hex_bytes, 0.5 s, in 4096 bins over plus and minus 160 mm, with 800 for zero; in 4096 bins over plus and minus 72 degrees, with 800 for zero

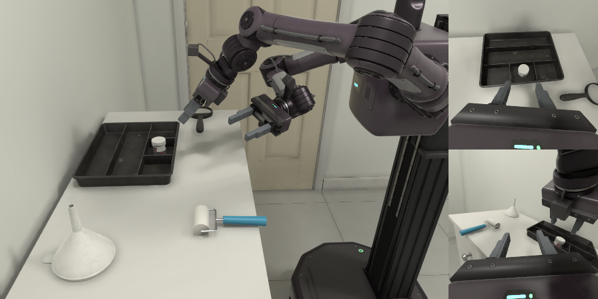R 41 416 831, -80 10 -59, -59 -32 74, 56. L -98 397 877, -64 77 9, 14 0 99, 52. Camera 530, 0 50 87, 100 0 0

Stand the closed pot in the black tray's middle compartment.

done
